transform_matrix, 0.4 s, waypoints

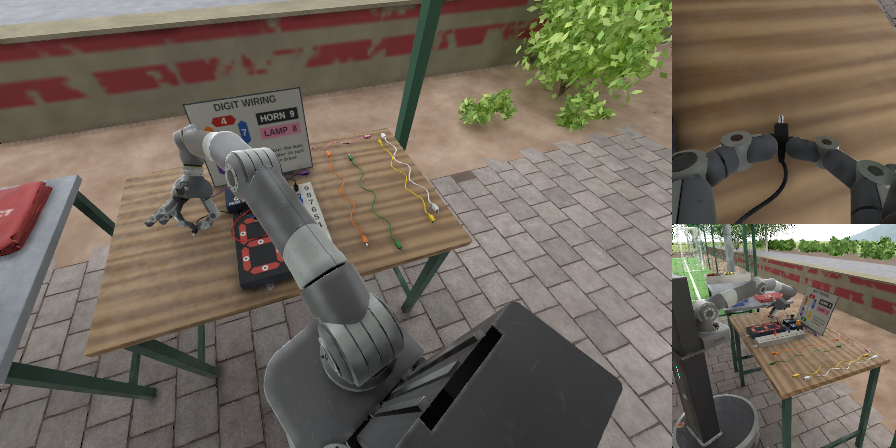R 697 132 853, -43 48 -76, 66 74 10, 7, tips 0 -18 158, 30 126 156, 0 12 159, -30 118 163. Base. Head -40 53. Camera -4 109 1559, 46 -39 -80, -65 -76 0
matrix: -0.619 0.660 -0.426 0.697 0.460 0.744 0.485 0.132 0.637 0.104 -0.764 0.853; gripper: 0.007; thumb: 0.000 -0.018 0.158; index: 0.030 0.126 0.156; middle: 0.000 0.012 0.159; ring: -0.030 0.118 0.163
base: 0.000 0.000 0.000
head: -0.707 0.923

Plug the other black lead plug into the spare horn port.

matrix: -0.713 0.692 -0.115 0.722 0.662 0.717 0.218 0.103 0.233 0.080 -0.969 0.898; gripper: 0.000; thumb: 0.000 0.005 0.141; index: 0.030 0.127 0.155; middle: 0.000 -0.021 0.133; ring: -0.030 0.122 0.160
